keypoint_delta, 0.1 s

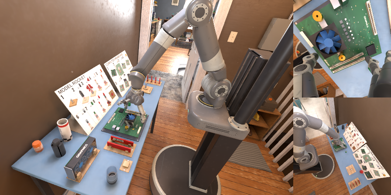R -20 608 715, -3 100 3, -71 -4 70, 146, tips 0 -86 176, 30 125 157, 0 84 178, -30 122 159. Base. Camera 672, 6 55 83, 99 -11 0

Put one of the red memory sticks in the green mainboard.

R499477496504500497495500501t500499500i500500500r500504496 B500500500
